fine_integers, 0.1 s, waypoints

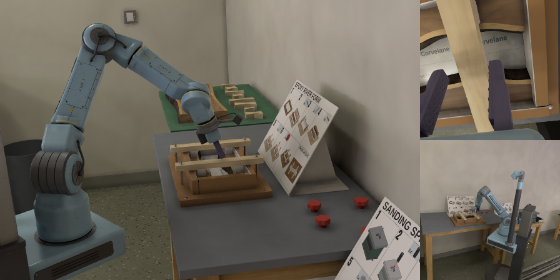R 544 -121 122, 30 -20 -93, -55 -83 0, 44. Base. Camera -559 -1313 693, 63 71 -31, 74 -67 -5
54352,-12100,12156,28605,-8629,5319,4392,0,0,0

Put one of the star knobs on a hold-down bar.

54220,-18083,13494,28614,-8610,5260,7200,-15,-20,-1
